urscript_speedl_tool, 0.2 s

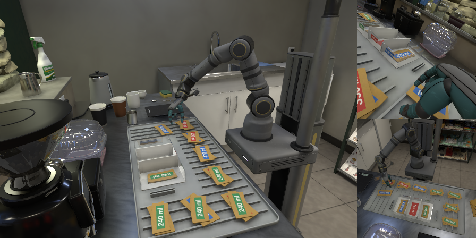R -23 444 983, 12 94 -31, -86 -6 -51, 29, tips 13 11 105, 13 68 105, 5 37 62. Base. Camera 509, -1 40 92, 100 3 0

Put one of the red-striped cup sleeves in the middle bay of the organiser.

speedl(in_tool([-0.103, -0.130, 0.008, -0.25, 0.13, 0.90]), a=5)
rq_move(161)
set_thumb([0.000, 0.000, 0.000])
set_index([0.000, 0.000, 0.000])
set_middle([0.000, 0.000, 0.000])
set_base([0.000, 0.000, 0.00])
